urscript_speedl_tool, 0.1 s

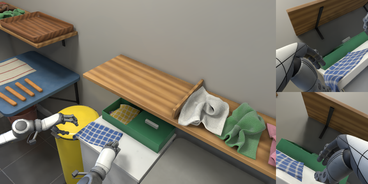R -61 835 643, 25 63 73, 33 -77 55, 24, tips 15 31 134, 25 71 136, 7 71 135, -11 43 71. L -293 854 788, 63 72 27, -62 68 -39, 54, tips 13 -16 134, 26 -85 136, 7 -86 135, -11 -43 71. Base. Camera 1637, 4 60 80, 100 -7 0

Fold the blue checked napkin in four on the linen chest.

speedl(in_tool([-0.014, 0.028, -0.026, 0.24, 0.20, 0.04]), a=5) # right
rq_move(195) # right
set_thumb([0.000, 0.000, 0.000]) # right
set_index([0.000, 0.000, 0.000]) # right
set_middle([0.000, 0.000, 0.000]) # right
set_ring([0.000, 0.000, 0.000]) # right
speedl(in_tool([-0.024, 0.004, -0.018, -0.13, -0.02, 0.38]), a=5) # left
rq_move(123) # left
set_thumb([0.000, 0.000, 0.000]) # left
set_index([0.000, 0.000, 0.000]) # left
set_middle([0.000, 0.000, 0.000]) # left
set_ring([0.000, 0.000, 0.000]) # left
set_base([0.000, 0.000, 0.00])
